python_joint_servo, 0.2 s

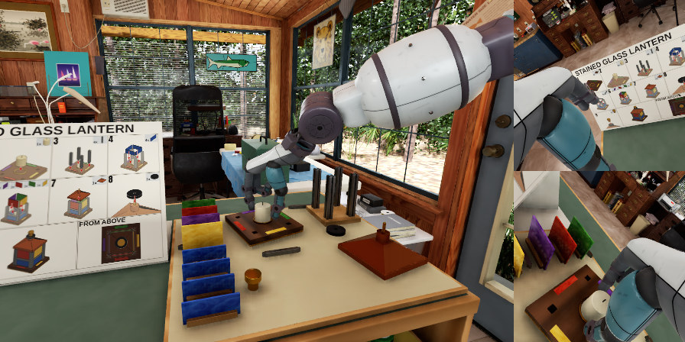R joints -6 127 30 106 89 -32 36, 800 -332 61, 4 2 -100, 97 24 4, 31, tips 21 23 153, 22 93 155, 9 54 92. L joints 142 45 -68 104 78 -100 55, 740 171 348, 0 0 -100, -100 0 0, 119, tips 22 14 152, 30 -130 154, 6 -130 154. Torso joints 285. Base. Camera 319 20 311, 79 -55 -26, -57 -82 0
right.servo_j([-0.103, 2.211, 0.530, 1.848, 1.552, -0.553, 0.631])
right.gripper.move(0.031)
right.move_thumb(0.021, 0.023, 0.153)
right.move_index(0.022, 0.093, 0.155)
right.move_middle(0.009, 0.054, 0.092)
left.servo_j([2.486, 0.790, -1.193, 1.810, 1.354, -1.741, 0.954])
left.gripper.move(0.119)
left.move_thumb(0.022, 0.014, 0.152)
left.move_index(0.030, -0.130, 0.154)
left.move_middle(0.006, -0.130, 0.154)
torso.move(0.285)
base.move(0.000, 0.000, 0.000)

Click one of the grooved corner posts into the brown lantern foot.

right.servo_j([-0.088, 2.209, 0.537, 1.847, 1.576, -0.570, 0.612])
right.gripper.move(0.025)
right.move_thumb(0.021, 0.028, 0.153)
right.move_index(0.022, 0.088, 0.155)
left.servo_j([2.486, 0.791, -1.193, 1.811, 1.355, -1.741, 0.955])
